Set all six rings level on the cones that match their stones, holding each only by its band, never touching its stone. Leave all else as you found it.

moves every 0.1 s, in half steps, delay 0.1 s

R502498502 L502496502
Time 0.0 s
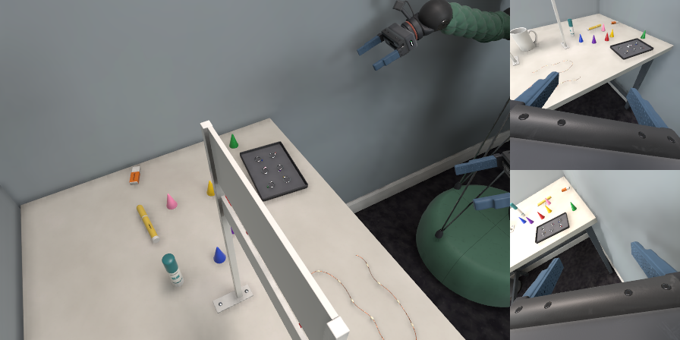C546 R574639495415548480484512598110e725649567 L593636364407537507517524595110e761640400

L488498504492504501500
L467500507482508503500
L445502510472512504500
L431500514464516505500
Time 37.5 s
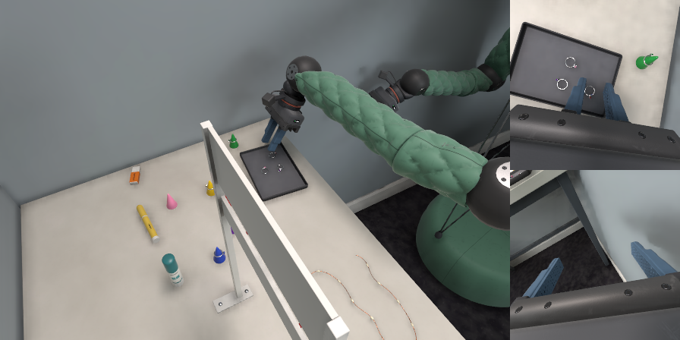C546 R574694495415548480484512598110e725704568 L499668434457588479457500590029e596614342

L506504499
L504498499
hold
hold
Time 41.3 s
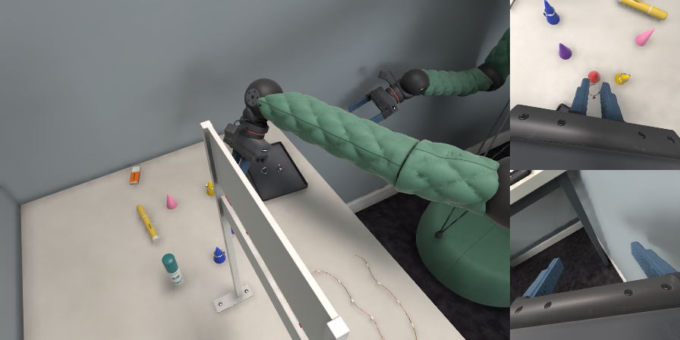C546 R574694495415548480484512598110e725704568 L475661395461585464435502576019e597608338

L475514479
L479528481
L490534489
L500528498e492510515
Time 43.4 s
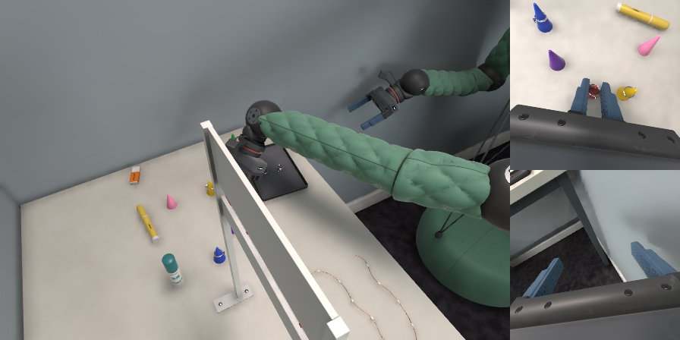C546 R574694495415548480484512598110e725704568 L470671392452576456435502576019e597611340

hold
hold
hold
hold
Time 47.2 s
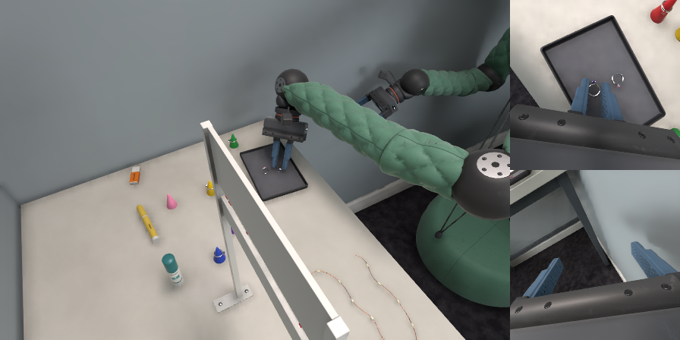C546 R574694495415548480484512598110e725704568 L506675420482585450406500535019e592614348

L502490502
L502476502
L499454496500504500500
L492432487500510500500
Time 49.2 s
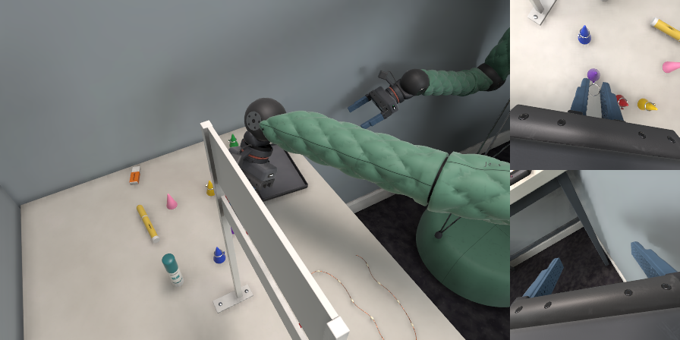C546 R574694495415548480484512598110e725704568 L479662377467588467429499570019e604600326

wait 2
L493498491
L481500479
L478514475
L481528481
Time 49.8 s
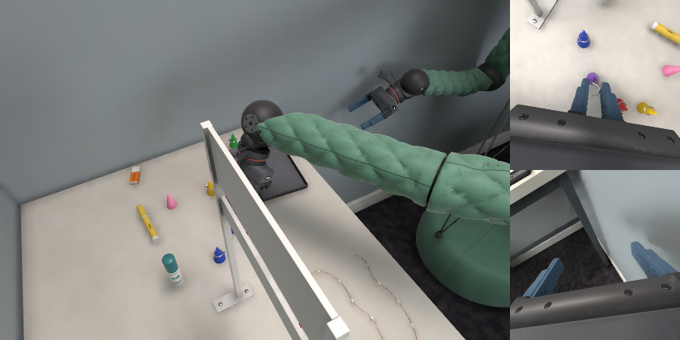C546 R574694495415548480484512598110e725704568 L476662374467588467428499570019e603601327

L490534489
L500530498
L504520501
L502510502
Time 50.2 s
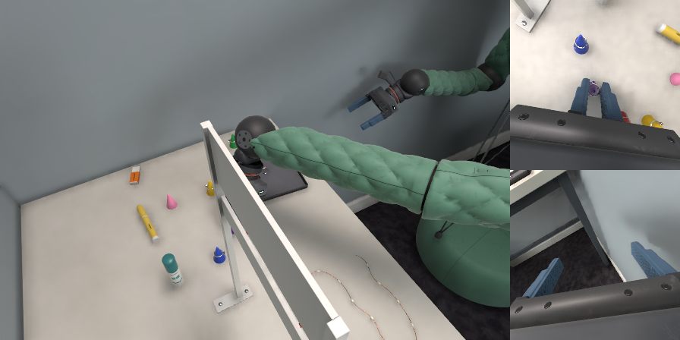C546 R574694495415548480484512598110e725704568 L474670371467588467428499570019e603604329

L502502502
hold
hold
L502496502497500505500
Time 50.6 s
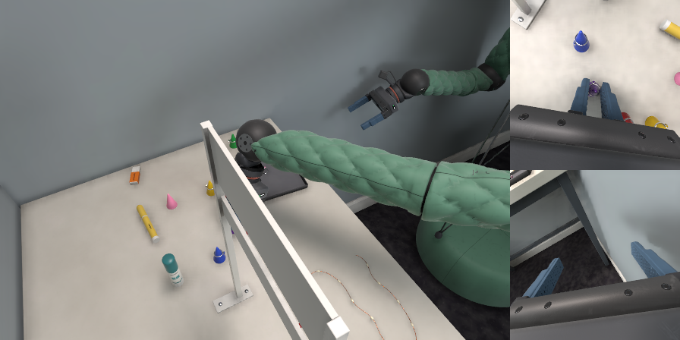C546 R574694495415548480484512598110e725704568 L474671371466588467429499570019e603604329

L502492502491500509500
L502492502486500514500
L502494502484500514500
L502496502491500509500
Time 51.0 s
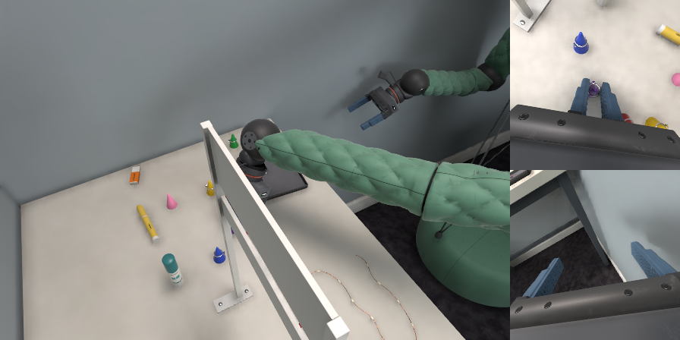C546 R574694495415548480484512598110e725704568 L474671371460583460429499570019e604604328

L502498502
hold
hold
L502498502500500500510
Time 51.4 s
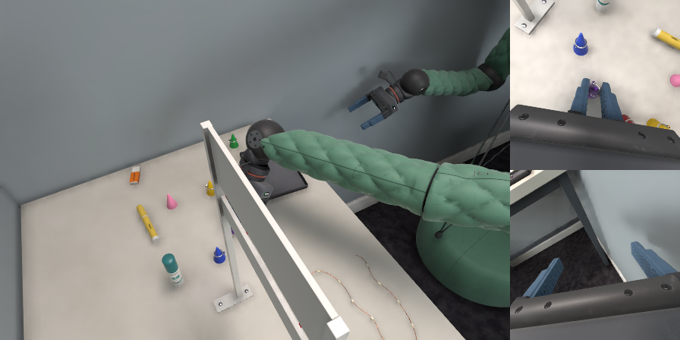C546 R574694495415548480484512598110e725704568 L474671371458581459429498570019e604604328

hold
hold
hold
hold
hold
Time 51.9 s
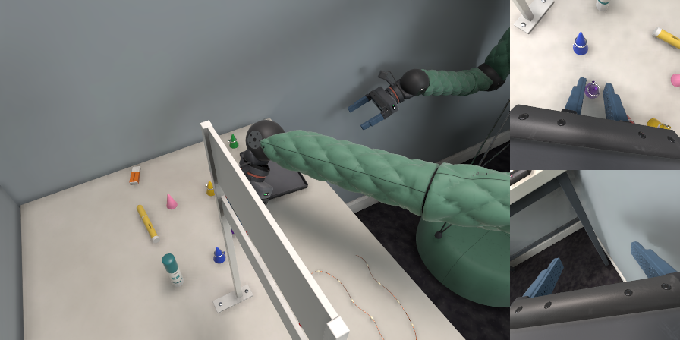C546 R574694495415548480484512598110e725704568 L474671372458581459429499570029e604605328

L504480499
L504464501e491488505
L508444513500496500500
L514432530502492498500
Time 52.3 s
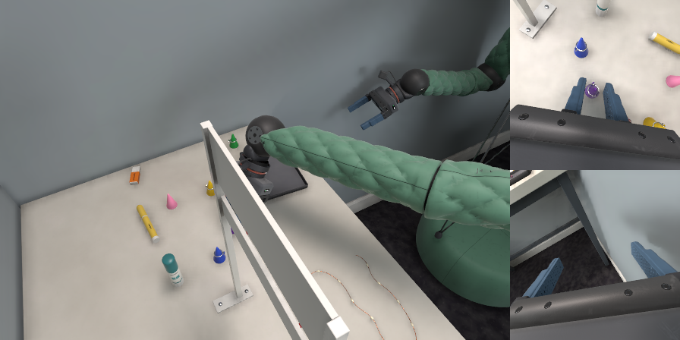C546 R574694495415548480484512598110e725704568 L475665372458581458428498569029e603601327

L527452559504486497500
L536478584503480495500
L542496597505476495500
L544498597507472495500e462518556
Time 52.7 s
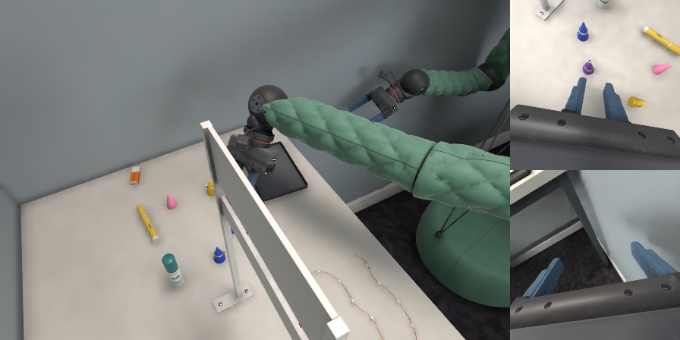C546 R574694495415548480484512598110e725704568 L482659389466583456419498559029e599602333

L546500594507472493500e462518558
L544500593505474493500e464522560
L541512587505476495500e468528559
L535522572503480495500
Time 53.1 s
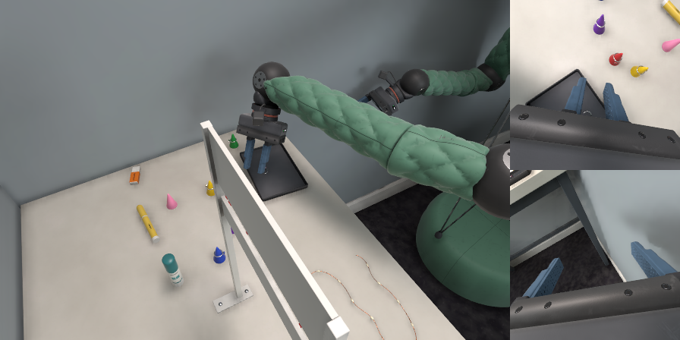C546 R574694495415548480484512598110e725704568 L491661408479586455409499541029e592606344

L528532553504486497500
L517534534504490497500
L510526517
L505514509500498500500
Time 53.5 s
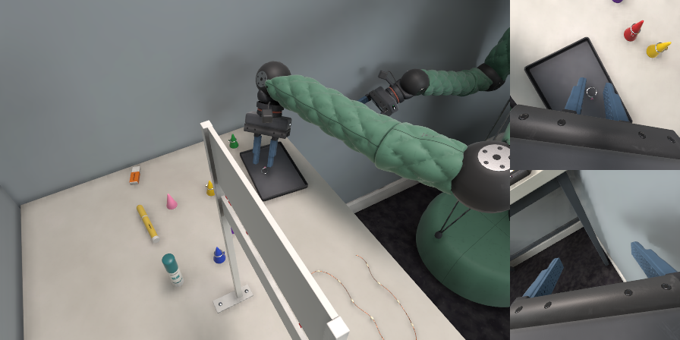C546 R574694495415548480484512598110e725704568 L495668416484588455406501534029e590611349

L505504505
hold
hold
hold
L502506500
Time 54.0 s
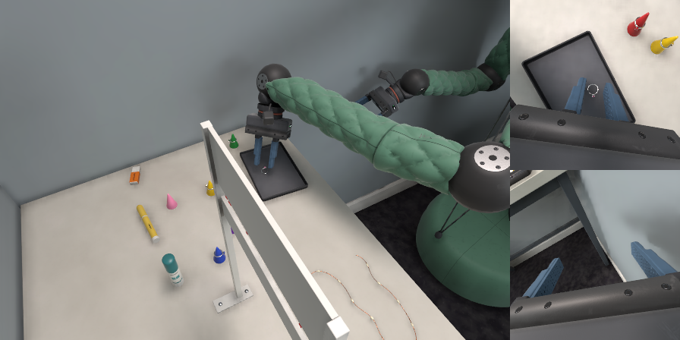C546 R574694495415548480484512598110e725704568 L495669417484588455406500534029e590612350

L502516500500502500500
L502520502
L502518502500502500500
L502512502
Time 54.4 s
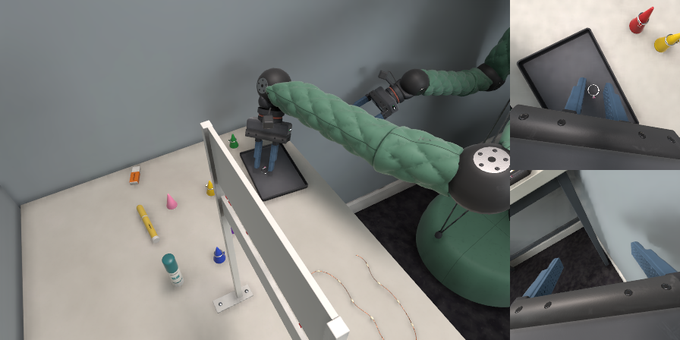C546 R574694495415548480484512598110e725704568 L495673417484588455406501534029e591613350

L502506500
hold
hold
hold
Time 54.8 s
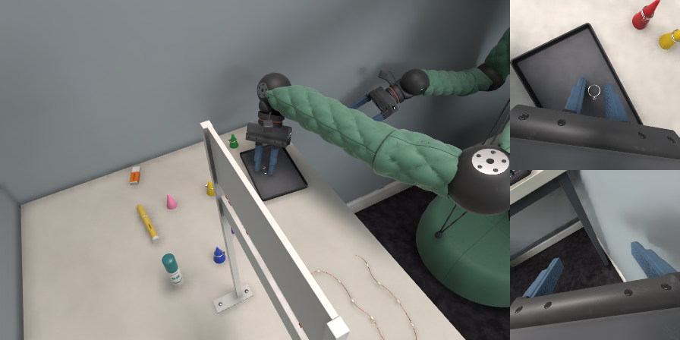C546 R574694495415548480484512598110e725704568 L495675417484588455406501535029e591614350

L502496502500500500484
hold
hold
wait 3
L502486502
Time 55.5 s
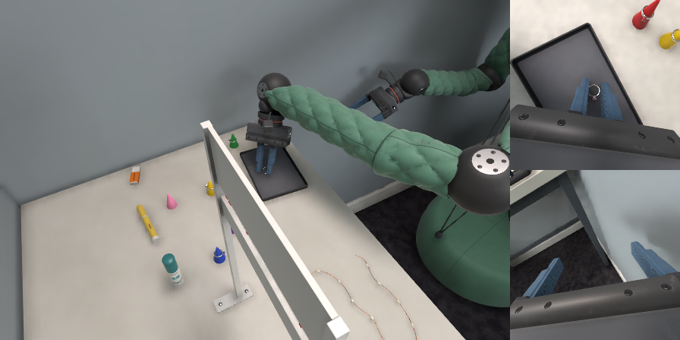C546 R574694495415548480484512598110e725704568 L495675417484588455406501535019e591614350

L502472502
L493450497500506502500
L477428491498516502500
L451432481498524500500
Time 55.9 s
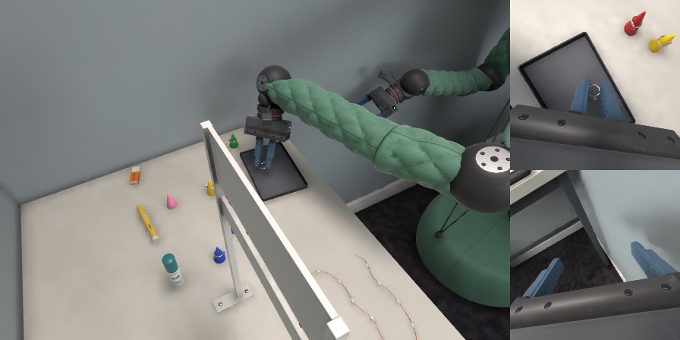C546 R574694495415548480484512598110e725704568 L493666416481587456408500540019e590610349

L421456471496532501500
L406482463496536503500
L406496463496538503500
L406500463496538503500
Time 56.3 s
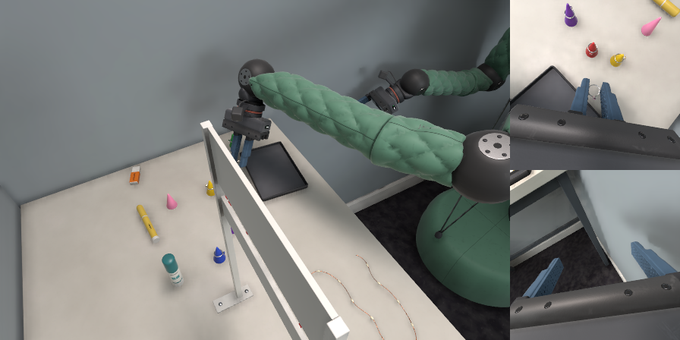C546 R574694495415548480484512598110e725704568 L473661408470587460422502562019e588605350

L406498465497538505500
L408498463497538505500
L410498464499534504500
L419498469499528504500
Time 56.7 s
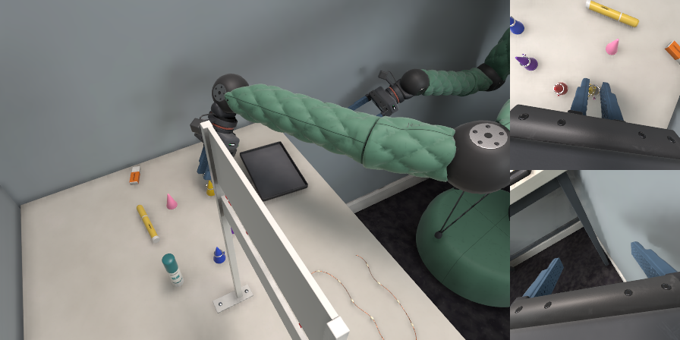C546 R574694495415548480484512598110e725704568 L453661400459585468441502581019e585603355

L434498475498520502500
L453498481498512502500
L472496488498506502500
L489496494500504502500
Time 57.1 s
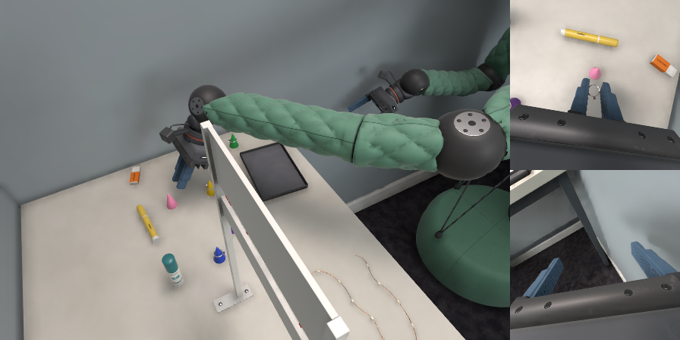C546 R574694495415548480484512598110e725704568 L441662396455585471450503586019e582602361

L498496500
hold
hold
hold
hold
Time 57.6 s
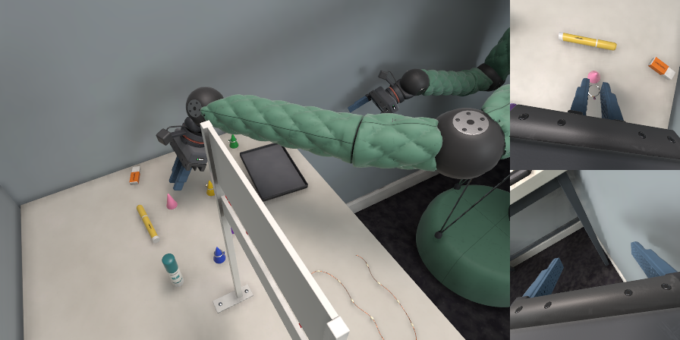C546 R574694495415548480484512598110e725704568 L440662395454585472450502587019e582602361

L489496494
L476500485
L471512484
L476526485
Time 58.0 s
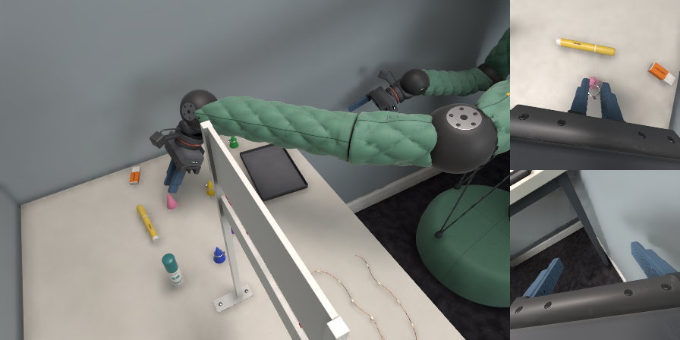C546 R574694495415548480484512598110e725704568 L435664393455585472450502587019e580603366

L489530494
L500528498
L504520499
L504510501
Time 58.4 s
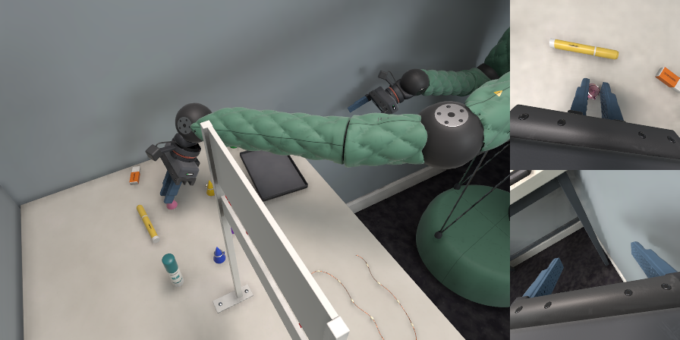C546 R574694495415548480484512598110e725704568 L433671392455585472450502587019e579605369

L504502501
hold
hold
L502498502500500500510
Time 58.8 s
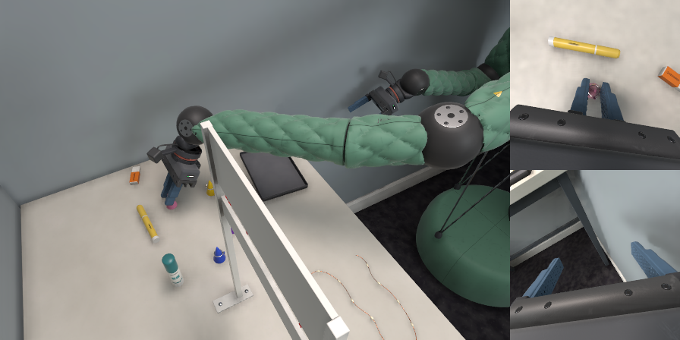C546 R574694495415548480484512598110e725704568 L434671392454584472450502587019e579606369

hold
hold
hold
hold
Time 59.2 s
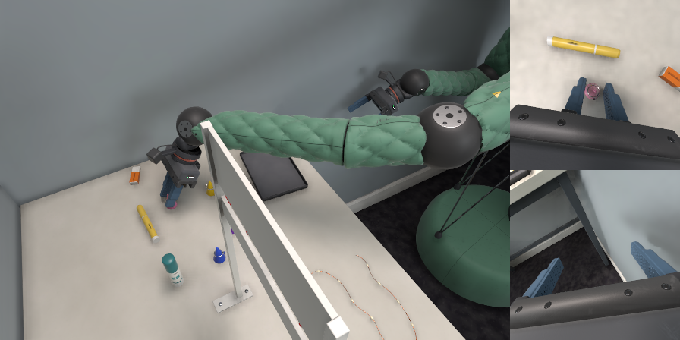C546 R574694495415548480484512598110e725704568 L433672392454585472450502587029e579606370

L504494501
hold
hold
L504478501
L504458501
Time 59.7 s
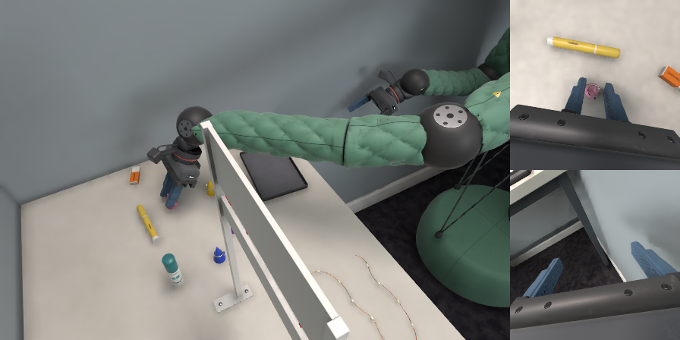C546 R574694495415548480484512598110e725704568 L434671392454585472450502587029e579605369

L510428503500506500500
L521406505500512500500
L539398504500520500500e518462443
L560404508500528500500
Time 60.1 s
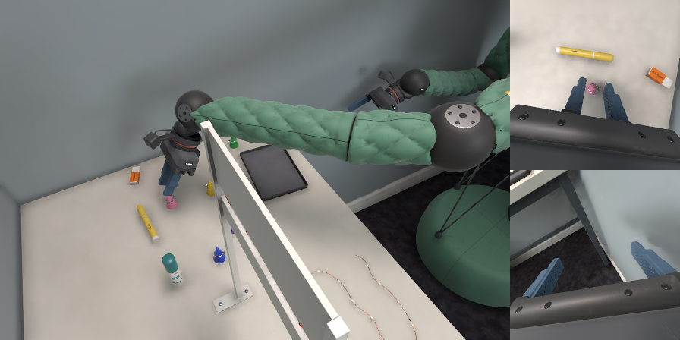C546 R574694495415548480484512598110e725704568 L436655392452584475456502590029e582598358

L574412508502534502500
L578418509502534502500
L574426510502530500500
L566436511502524500500
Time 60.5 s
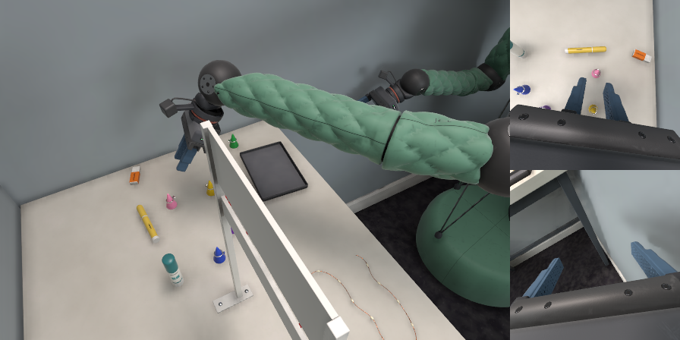C546 R574694495415548480484512598110e725704568 L452637394447584487478501598029e593592337

L548454507502514500500
L531470506500508498500
L515486504500504498500
hold
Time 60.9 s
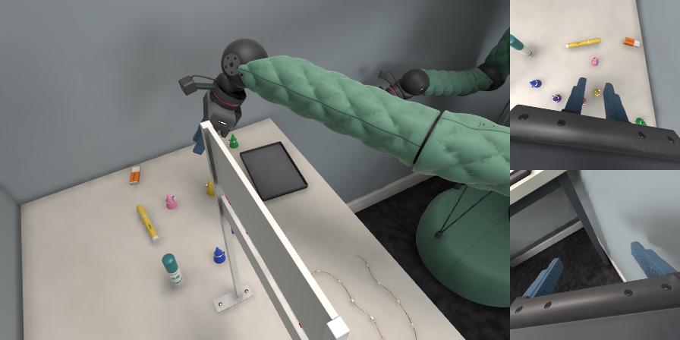C546 R574694495415548480484512598110e725704568 L460629395446584493488501599029e597590331

hold
L504494501
L504494501
hold
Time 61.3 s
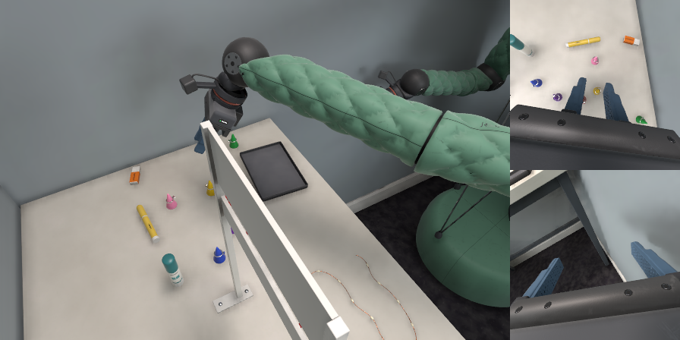C546 R574694495415548480484512598110e725704568 L461629395446584493488500599029e598590331

hold
hold
hold
hold
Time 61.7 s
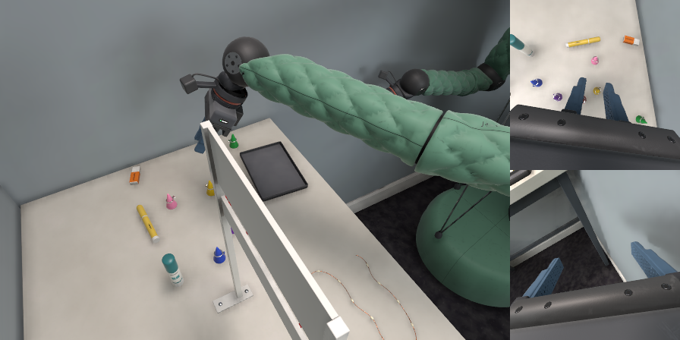C546 R574694495415548480484512598110e725704568 L461629395446584493488500599029e598590331

hold
hold
hold
hold
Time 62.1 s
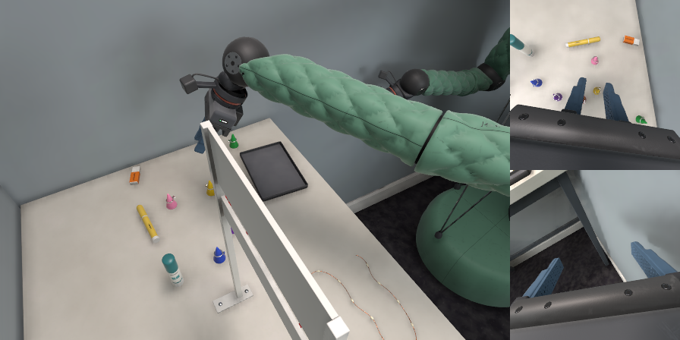C546 R574694495415548480484512598110e725704568 L461629395446584493488500599029e598590331

done
